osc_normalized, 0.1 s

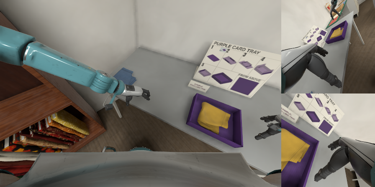R 244 -572 146, 5 -5 -100, 70 -71 8, 96, tips 15 -13 123, 21 104 125, 4 106 125. L 379 15 163, 4 -14 -99, -26 95 -14, 96, tips 15 12 123, 21 -106 124, 4 -106 126. Base. Head 0 55. Camera 124 0 601, 57 0 -82, 0 -100 0

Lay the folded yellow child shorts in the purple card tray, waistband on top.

[-0.056, -0.036, 0.027, -0.003, -0.007, -0.027, -1.00, 0.000, 0.000, 0.000, 0.000, 0.000, 0.000, 0.000, 0.000, 0.000, 0.000, 0.000, 0.000, 0.000, 0.000, 0.000, -1.00, 0.000, 0.000, 0.000, 0.000, 0.000, 0.000, 0.000, 0.000, 0.000, 0.000, 0.000, 0.000, 0.000, 0.000]
